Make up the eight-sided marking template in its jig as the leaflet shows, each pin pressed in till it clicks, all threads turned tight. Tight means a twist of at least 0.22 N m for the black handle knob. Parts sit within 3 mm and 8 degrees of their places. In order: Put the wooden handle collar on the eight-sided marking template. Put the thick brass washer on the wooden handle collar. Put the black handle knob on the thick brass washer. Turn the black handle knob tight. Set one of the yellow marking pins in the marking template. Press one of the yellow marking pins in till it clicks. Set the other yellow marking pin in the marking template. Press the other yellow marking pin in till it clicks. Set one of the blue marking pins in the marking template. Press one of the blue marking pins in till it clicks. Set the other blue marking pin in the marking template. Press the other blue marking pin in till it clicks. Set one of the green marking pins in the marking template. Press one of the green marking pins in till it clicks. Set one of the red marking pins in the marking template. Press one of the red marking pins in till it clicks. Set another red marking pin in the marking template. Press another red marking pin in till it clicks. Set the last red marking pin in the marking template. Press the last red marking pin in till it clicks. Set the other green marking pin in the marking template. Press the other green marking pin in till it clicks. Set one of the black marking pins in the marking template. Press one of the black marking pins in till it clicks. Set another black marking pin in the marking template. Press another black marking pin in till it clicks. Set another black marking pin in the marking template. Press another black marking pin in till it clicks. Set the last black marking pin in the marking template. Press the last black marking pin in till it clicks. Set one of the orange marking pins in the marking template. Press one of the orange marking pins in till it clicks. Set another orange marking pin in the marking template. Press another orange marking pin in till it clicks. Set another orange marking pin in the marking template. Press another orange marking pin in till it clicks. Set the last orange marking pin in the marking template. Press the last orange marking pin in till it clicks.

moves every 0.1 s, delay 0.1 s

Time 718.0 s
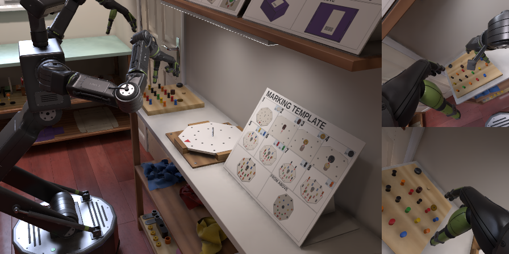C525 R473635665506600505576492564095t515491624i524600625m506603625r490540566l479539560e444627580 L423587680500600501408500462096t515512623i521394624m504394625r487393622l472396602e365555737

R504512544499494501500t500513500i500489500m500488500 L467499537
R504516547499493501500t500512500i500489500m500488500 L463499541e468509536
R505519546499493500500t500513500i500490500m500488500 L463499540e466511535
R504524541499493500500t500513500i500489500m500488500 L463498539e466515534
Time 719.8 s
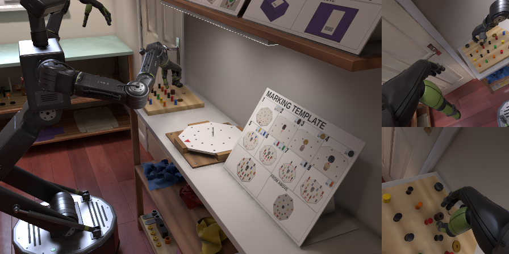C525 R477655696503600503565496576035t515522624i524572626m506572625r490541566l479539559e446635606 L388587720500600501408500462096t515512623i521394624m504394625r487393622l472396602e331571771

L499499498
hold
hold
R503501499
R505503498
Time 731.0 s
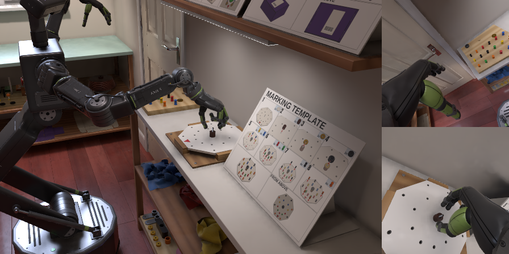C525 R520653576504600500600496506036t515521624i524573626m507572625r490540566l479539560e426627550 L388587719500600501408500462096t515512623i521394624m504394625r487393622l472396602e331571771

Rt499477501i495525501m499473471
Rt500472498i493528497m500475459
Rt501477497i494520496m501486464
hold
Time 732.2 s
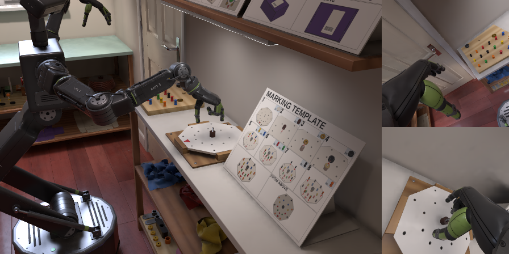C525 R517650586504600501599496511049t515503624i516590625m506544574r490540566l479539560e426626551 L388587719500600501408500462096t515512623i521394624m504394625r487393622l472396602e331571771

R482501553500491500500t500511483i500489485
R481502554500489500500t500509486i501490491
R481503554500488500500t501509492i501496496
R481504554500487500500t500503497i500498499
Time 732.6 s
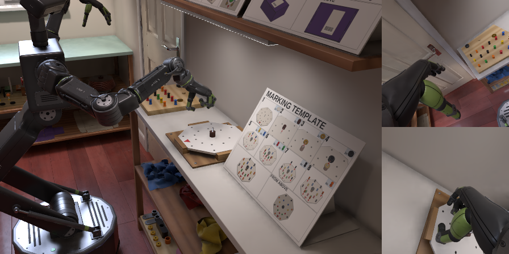C525 R509651609504600501597496525028t516516608i516575608m506544574r490540566l479539560e429629555 L388587719500600501408500462096t515512623i521394624m504394625r487393622l472396602e331571771

R481503554500487501500t500505499i500498500e513505519
R481503554500488501500t500501499e514503521
R482503554501488500500t500499500
R482503554501488500500t500499500i500498500
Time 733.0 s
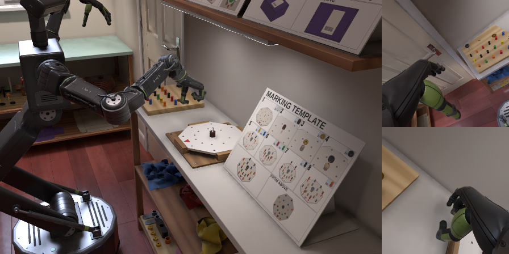C525 R502653632503600501590497543022t516521606i517573608m506544574r490540566l479539560e435631563 L388587720500600501408500462096t515512623i521394624m504394625r487393622l472396602e331571771

R481503554500488500500t501503499i501496498m500500498r500500498l500500498
R481503553500489500500t500501500i500499500m500499500r500501500l501500500
R481504553500490500500t500503499i500497499m500500499r500500499l500500499
R483506550501492500500t500500501i500502501m500500501r500500501l500500501
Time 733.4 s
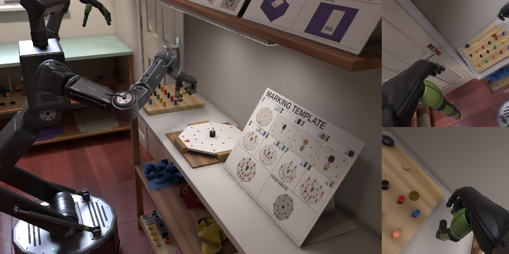C525 R494655656503600502582497558020t517521606i517570607m506543574r490540565l479539559e441634575 L388587720500600501408500462096t515512623i521394624m504394625r487393622l472396602e331571771

R484508545501493500500l500500501
R488510532500495500500e505503521
R492511519
R497508507
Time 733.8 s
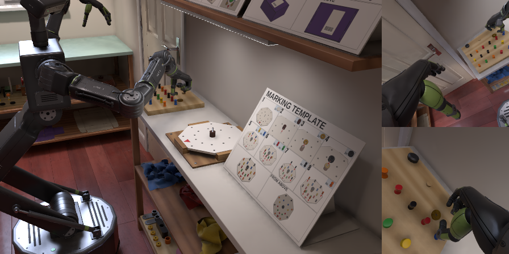C525 R489659673502600502576497565021t517522607i517572607m506544574r490540566l479539560e444637588 L388587720500600501408500462096t515512623i521394624m504394625r487393622l472396602e331571771

R499503501
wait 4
R499499499
R499499498
hold
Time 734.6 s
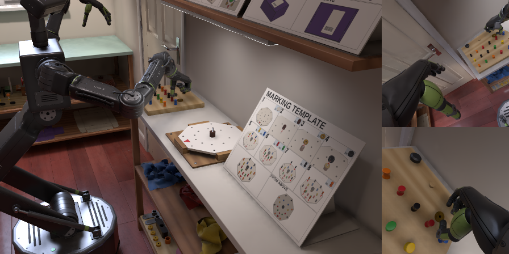C525 R488661674502600502576497565021t517522607i517572607m506544574r490540566l479539560e444637589 L388587720500600501408500462096t515512623i521394624m504394625r487393622l472396602e331571771

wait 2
R500500499
R500502499
R499504499
R499505499
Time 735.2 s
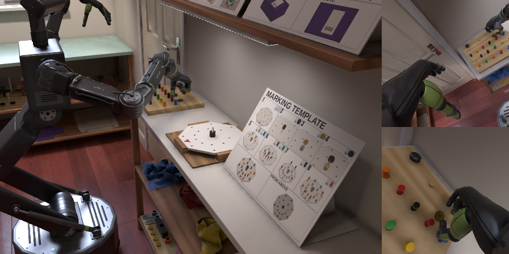C525 R488661674502600502576497565021t517522607i517572607m506544574r490540566l479539560e444638589 L388587720500600501408500462096t515512623i521394624m504394625r487393622l472396602e331571771

R499505500
R499504500
R499504500
R499505499
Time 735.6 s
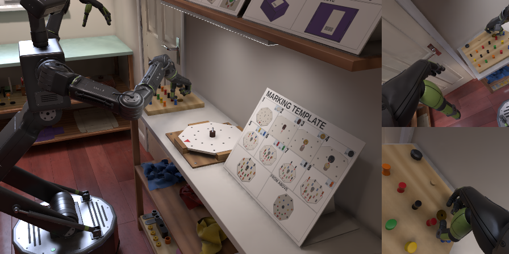C525 R488664674502600502576497565021t517522607i517572607m506544574r490540566l479539560e444639588 L388587720500600501408500462096t515512623i521394624m504394625r487393622l472396602e331571771

R500505499
R500504499
R499504500
R499503500
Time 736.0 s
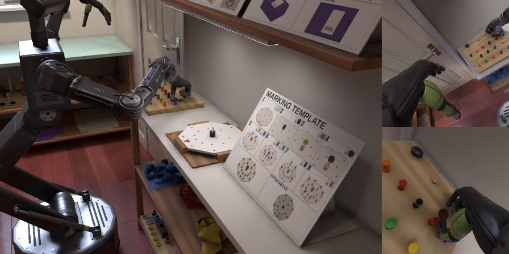C525 R489666673502600502576497565021t517522607i517572607m506544574r490540566l479539560e443640588 L388587720500600501408500462096t515512623i521394624m504394625r487393622l472396602e331571771

R499502500
R499501499
R499501499
R499502499
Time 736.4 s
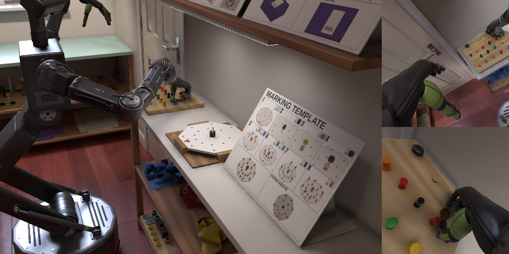C525 R488668673503600502576497565021t517522607i517572607m506544574r490540566l479539560e443641588 L388587720500600501408500462096t515512623i521394624m504394625r487393622l472396602e331571771

R499499499
hold
R500499500
hold
hold
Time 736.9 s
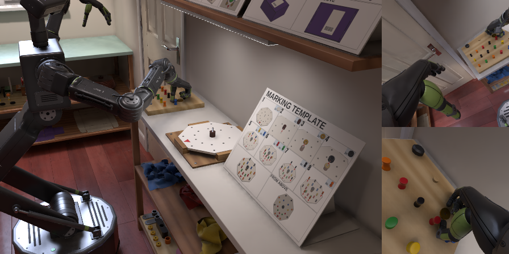C525 R489668673502600502576497565021t517522607i517572607m506544574r490540566l479539560e443641588 L388587720500600501408500462096t515512623i521394624m504394625r487393622l472396602e331571771

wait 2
R499498499t501505500i500495500
R499497499
Ri500495500
Ri501495500
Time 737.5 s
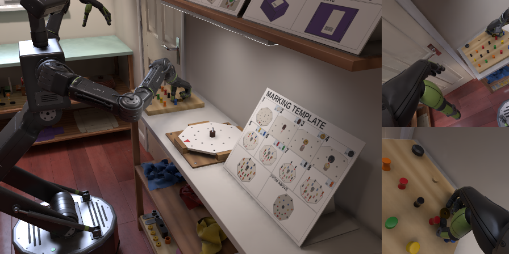C525 R489667673502600502576497565015t517526607i517568608m506544574r490540566l479539560e443641588 L388587720500600501408500462096t515512623i521394624m504394625r487393622l472396602e331571771

Rt500501500i501495500
Rt500502500i501495500
Rt500500499i500499499
Rt500503498i500498498m500500497r500500497l500500498
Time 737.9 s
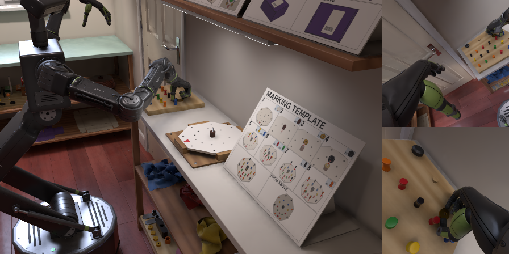C525 R488667673503600502576497565013t517526607i518564608m506544574r490540566l479539560e443641588 L388587720500600501408500462096t515512623i521394624m504394625r487393622l472396602e331571771

Rl501500497
Rt500504499i500495499m500500497r500500497
Rm500500497r500500497l501501497
Rm500500497r500500497
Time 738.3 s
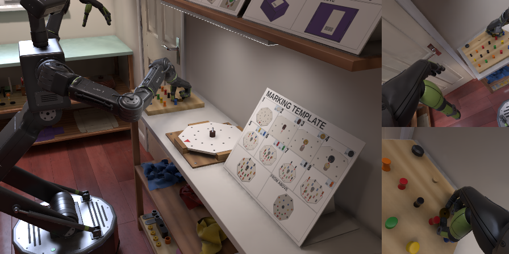C525 R489667673502600502576497565012t518527607i517565608m506544571r490540563l479539557e443641588 L388587720500600501408500462096t515512623i521394624m504394625r487393622l472396602e331571771

Rm500500497l500500498
Ri501495498m500500497r500500497l500500498
Rt500504498i501494497m500500497
R499498500t500507497i501491496m500500497r500501498l500501498
R499497500r500501498l500501498
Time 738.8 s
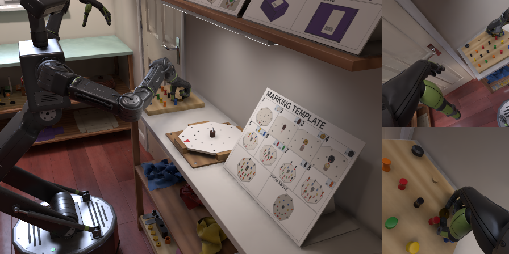C525 R489667673503600502576497565012t518527607i517565608m506544567r490540559l479540554e443640588 L388587720500600501408500462096t515512623i521394624m504394625r487393622l472396602e331571771

R499494500i502491496m500501498
R499491499m500501498r500501498
R499485499l500501499
R501480497
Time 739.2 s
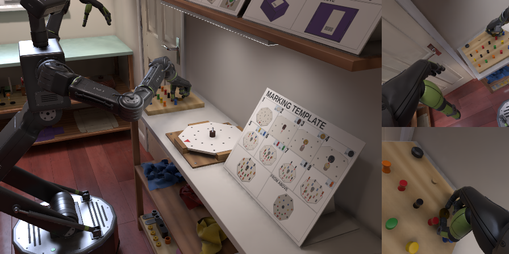C525 R488665673502600502576497565012t518527607i518565608m506545564r490541557l478541552e443640588 L388587720500600501408500462096t515512623i521394624m504394625r487393622l472396602e331571771

R504480487500502500500r499501499
R508483474500504500500
R512485461500506500500
R515489452500507500500
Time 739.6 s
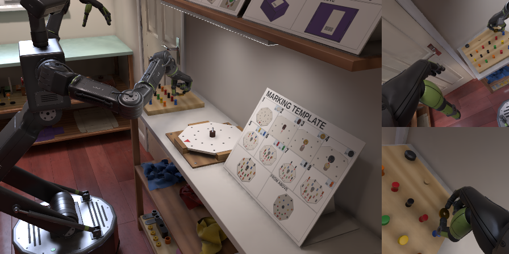C525 R490658668503600502578497562013t518527607i518565608m506545563r490542556l478542551e444636585 L388587720500600501408500462096t515512623i521394624m504394625r487393622l472396602e331571771

R517492447500509500500
R517493447500510500500
R517494447500511500500e487491469
R517495447500512500500
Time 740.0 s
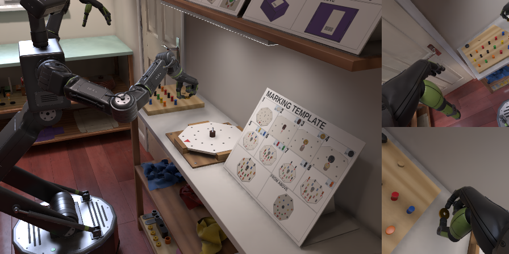C525 R497654646503600502585497552013t518527607i518565608m506545563r490542556l478542551e439634572 L388587720500600501408500462096t515512623i521394624m504394625r487393622l472396602e331571771

R516494447500512500500
R516494447499512500500
R517494447499513500500
R517494447500513500500
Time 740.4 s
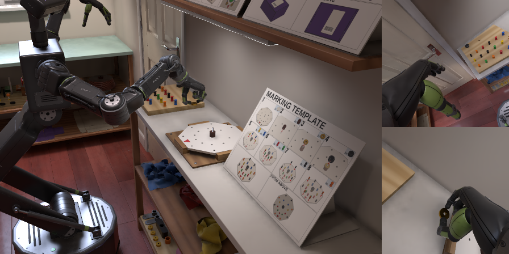C525 R505652623503600501593497536013t518527607i518565608m506545563r490542556l478542551e433631561 L388587720500600501408500462096t515512623i521394624m504394625r487393622l472396602e331571771

R517494447500512500500
R517494448499511499500
R516495448499510499500
R516496448499509500500
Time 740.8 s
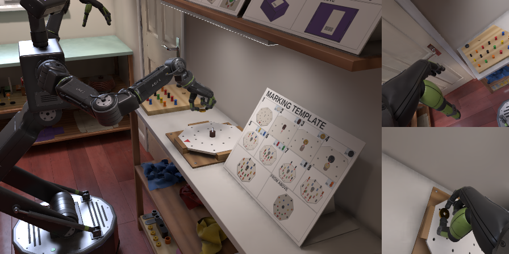C525 R513650600503600501598497519013t518527607i518565608m506545563r490542556l478542551e429629554 L388587719500600501408500462096t515512623i521394624m504394625r487393622l472396602e331571771

R515498452500508500500
R513500458500506500500
R509505471e497495496
R505507485499502499500e497499497
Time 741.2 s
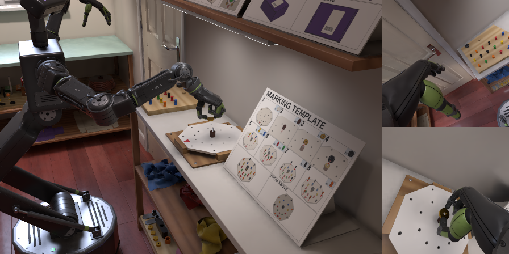C525 R519650579503600501600497507013t517527607i518565608m506545563r490542556l478542551e427627552 L388587719500600501408500462096t515512623i521394624m504394625r487393622l472396602e331571771

R501506494e498501498
R499503500
hold
hold
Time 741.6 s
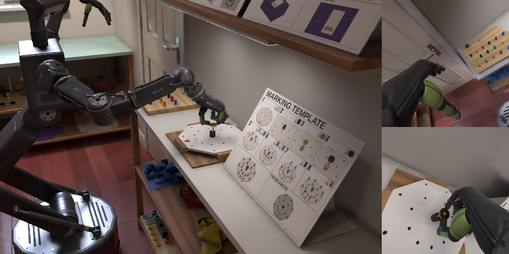C525 R521653575503600500600497505013t517527607i518565608m506545563r490542556l478542551e426627551 L388587719500600501408500462096t515512623i521394624m504394625r487393622l472396602e331571771

hold
Rt501508496r500501500
hold
R498498502
hold
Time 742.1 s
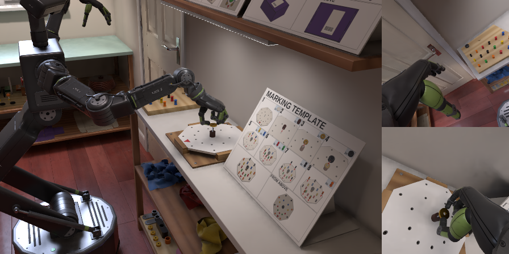C525 R521653575503600500600497505013t518527607i518565608m506545563r490543556l478542551e426627551 L388587719500600501408500462096t515512623i521394624m504394625r487393622l472396602e331571771

hold
hold
R499500501
R499501500
R499502500
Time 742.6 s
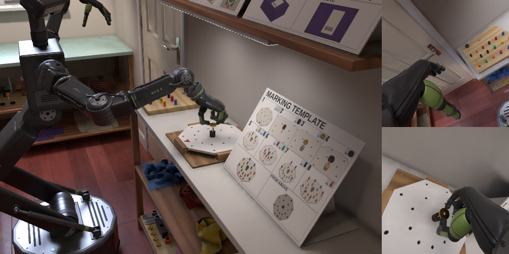C525 R521653575503600500600497505012t518527607i518565608m506545563r490543556l478542551e426627551 L388587719500600501408500462096t515512623i521394624m504394625r487393622l472396602e331571771

R499502501
hold
R499499501
hold
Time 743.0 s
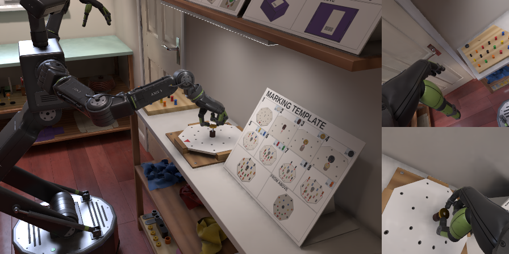C525 R521654575503600500600497505012t518527607i518565608m506545563r490543556l478542551e426627550 L388587719500600501408500462096t515512623i521394624m504394625r487393622l472396602e331571771

hold
R498499500
hold
R498500500
R499501500
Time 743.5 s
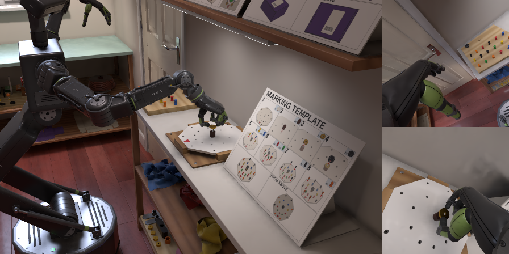C525 R521655575503600500600497505012t518527607i518565608m506545563r490543556l478542551e426627550 L388587719500600501408500462096t515512623i521394624m504394625r487393622l472396602e331571771

R499502501
R499503501
R499503501
R499504500
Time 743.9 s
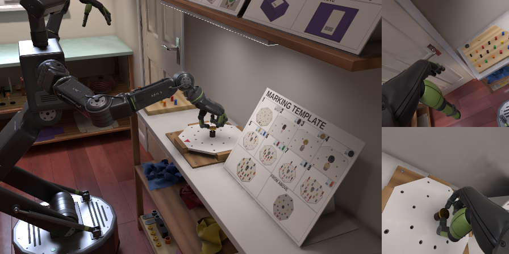C525 R521656575503600500600497505012t518527607i518565608m506545563r490543556l478542551e425628550 L388587719500600501408500462096t515512623i521394624m504394625r487393622l472396602e331571771

R498504500
R498504501
R499503501
R499504501
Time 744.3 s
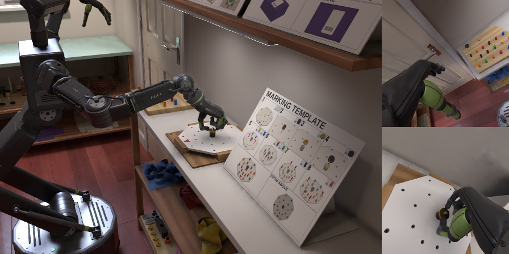C525 R520659575503600500600497505012t518527607i518565608m506545563r490543556l478542551e425628550 L388587719500600501408500462096t515512623i521394624m504394625r487393622l472396602e331571771

R499503501
R499498500
hold
hold
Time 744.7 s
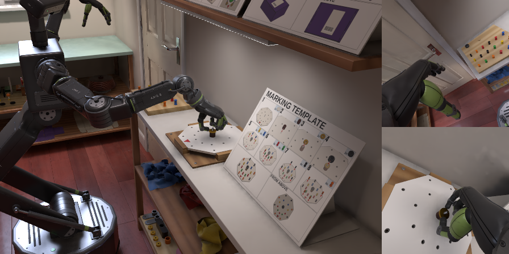C525 R520659575504600500600496505012t518527607i518565608m506545563r490543556l478542551e425628550 L388587719500600501408500462096t515512623i521394624m504394625r487393622l472396602e331571771

R499499501
hold
hold
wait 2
Rt500504498i500495498
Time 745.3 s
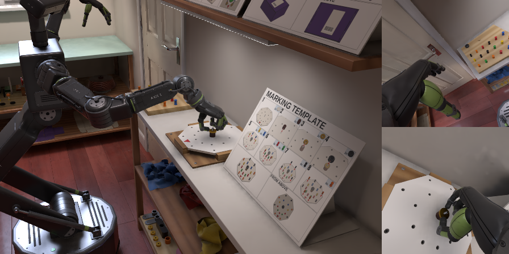C525 R521659575503600500600497505012t518527607i518565608m506545563r490543556l478542551e425628550 L388587719500600501408500462096t515512623i521394624m504394625r487393622l472396602e331571771

Rt500501500i500499500
Rt500498500i500502500
Rt499496500i500504500
Rt499493500i499508499m500499502r500499502l500499501
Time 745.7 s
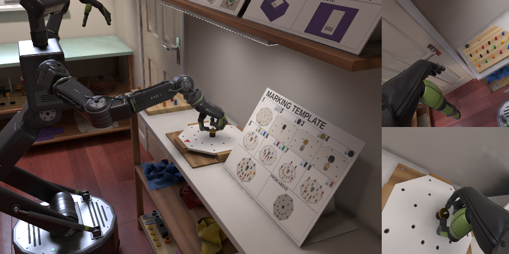C525 R521659575503600500600497505014t518526607i518566608m506545563r490543556l478542551e425628550 L388587719500600501408500462096t515512623i521394624m504394625r487393622l472396602e331571771

Rt499496500i499506500m500499506l501498503
Rm500498507r500498506l500499503
Rm500499507r500499504l501499505
Rm500500505
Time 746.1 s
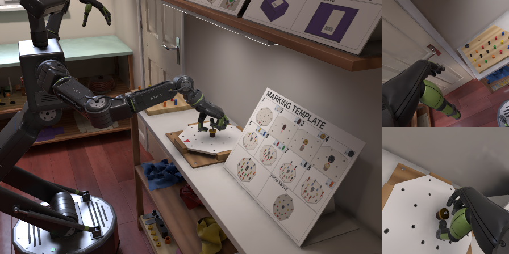C525 R521659575503600500600497505021t517521607i517572608m506543569r490541560l478540554e425628550 L388587719500600501408500462096t515512623i521394624m504394625r487393622l472396602e331571771

R499497501i500500499m500501504r500500502l500500503
R499494501r500500502l500500502
R499489501r500500502
R499485500r500500502
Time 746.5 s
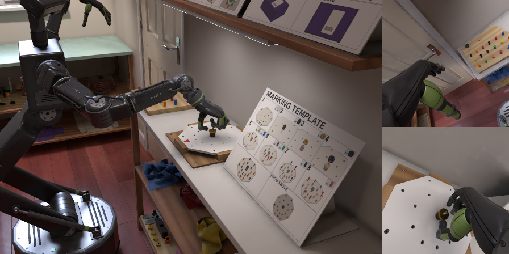C525 R521658575503600500600497505021t517521607i517572607m506544574r490541563l478540558e425628550 L388587719500600501408500462096t515512623i521394624m504394625r487393622l472396602e331571771

R499481500r500500502l501500501
R499483501
R499490501
R499496501r500499501l500499501
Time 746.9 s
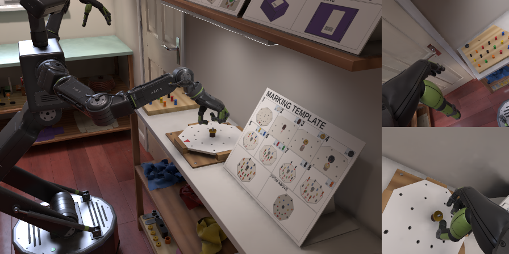C525 R520652575504600500600496505021t517521607i517572607m506544574r490541565l479540559e426627550 L388587719500600501408500462096t515512623i521394624m504394625r487393622l472396602e331571771

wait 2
Ri500500502
Rt500496507i498506510
Rt500485515i497519516
Rt500474516i498525514
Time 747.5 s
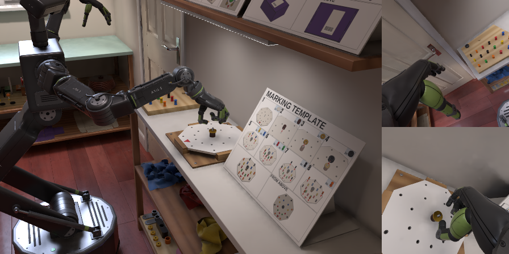C525 R521651575503600500600497505025t517519611i516576614m506544574r490540566l478539560e426627551 L388587719500600501408500462096t515512623i521394624m504394625r487393622l472396602e331571771

Rt500471509i500525506
Rt499481502
Rt498491499
Rt498497499
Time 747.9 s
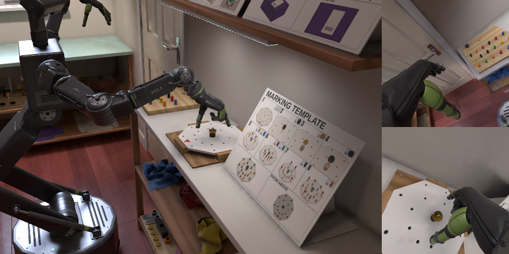C525 R521652575503600500600497505070t516489623i515605624m506544574r490540566l478539560e426627551 L388587719500600501408500462096t515512623i521394624m504394625r487393622l472396602e331571771

hold
R498496505500499500500t499515501i500490501
R496491514500498500500t500517501i500489501
R493488527500497500500t500515501i500487501
R489489540500496500500t500512500i500487500
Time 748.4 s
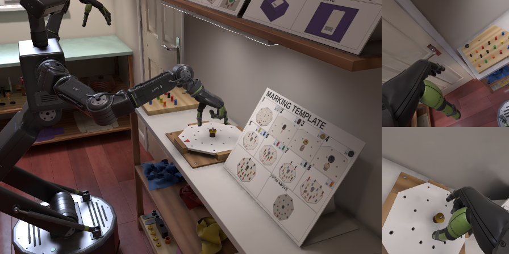C525 R520650579503600500600497507052t515502624i515595625m506544574r490540566l478539560e427627551 L388587719500600501408500462096t515512623i521394624m504394625r487393622l472396602e331571771

R487493550500494500500t500507500i500487500
R487497555500493500500t500507500i500488500
R487499555500492500500t500505500i500495500
R486500555500491501500i500496500e512501516
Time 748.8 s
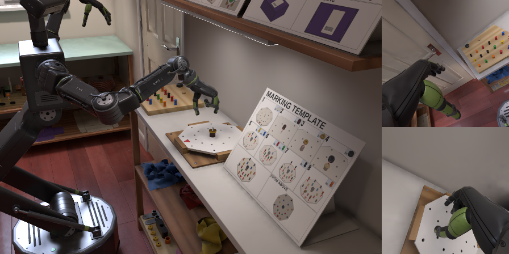C525 R515648600503600500599497516035t515512624i515580625m506544574r490540566l478539560e430628556 L388587720500600501408500462096t515512623i521394624m504394625r487393622l472396602e331571771

R486500555500491501500t500503500e513502519
R486499555500491500500t501500500i500498500
R486500555500490500500t501505499i501493499m500500499r500500499l500501499
R486500555500489501500t500502500i500497500m500500501r500501500
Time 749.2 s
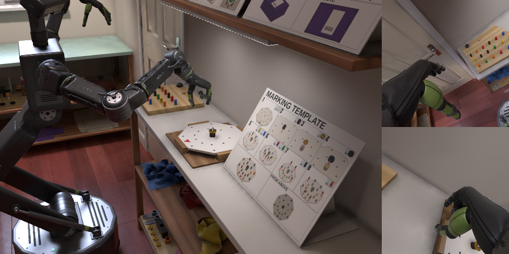C525 R509648624503600500596497530031t515514624i515577625m506544574r490540566l478539560e436629564 L388587720500600501408500462096t515512623i521394624m504394625r487393622l472396602e331571771

R486500555500489501500t500501500i500501500
R486500555500490500500m500500501r500500501l501500501
R486500554500490500500
R486500554500489500500e511499533
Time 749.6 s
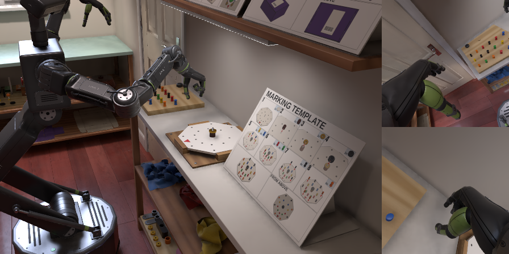C525 R504649648502600500590498544029t515516624i515577625m506544575r490540566l479539559e442631577 L388587720500600501408500462096t515512623i521394624m504394625r487393622l472396602e331571771

R486499554500489500500e510496534
R486500555501489501500
R486500555501490501500
R487500554500490500500
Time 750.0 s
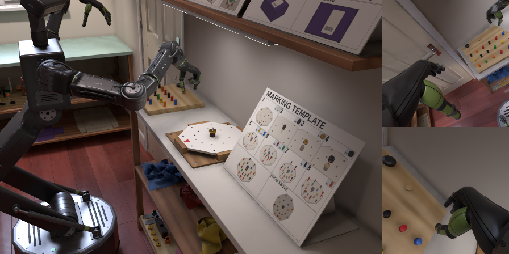C525 R498649672500600500581500558029t515516624i515577625m506544575r490540567l479539560e446631592 L388587720500600501408500462096t515512623i521394624m504394625r487393622l472396602e331571771

R487500554500490499500
R486500554500491500500
R486501553500492500500
R486501553500493500500
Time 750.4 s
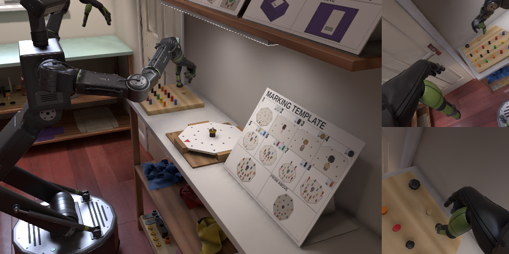C525 R493650695500600500572500569029t515516624i515577625m506544575r490540567l479539560e447629611 L388587720500600501408500462096t515512623i521394624m504394625r487393622l472396602e331571771

R487502552501494500500
R488504548501494500500
R490506538501496499500
R493509523500498499500
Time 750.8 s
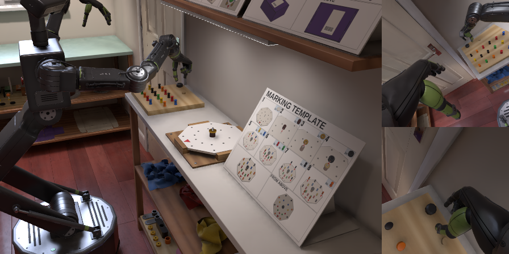C525 R487652717499600500565501576029t515516624i515577625m506544575r490540567l479539560e444627630 L388587720500600501408500462096t515512623i521394624m504394625r487393622l472396602e331571771

R497509510
R499505502
R500501499501500500500
hold
